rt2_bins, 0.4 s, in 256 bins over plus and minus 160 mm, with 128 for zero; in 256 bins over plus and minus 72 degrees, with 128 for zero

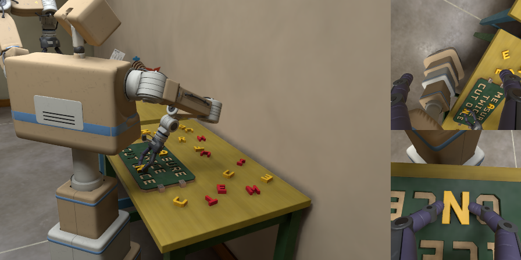R 213 -143 19, -40 40 -83, 71 71 0, 34, tips 0 -25 146, 0 25 146. L 321 384 402, 0 0 -100, 95 -31 0, 126, tips 0 75 146, 0 -74 147. Base. Camera -952 -719 701, 90 26 -36, 29 -95 5

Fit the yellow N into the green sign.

0 128 128 125 128 128 128 216 128 120 130 128 139 132 128 128 128 128 128 128 0 128 128 128 128 128 128 128 128 128
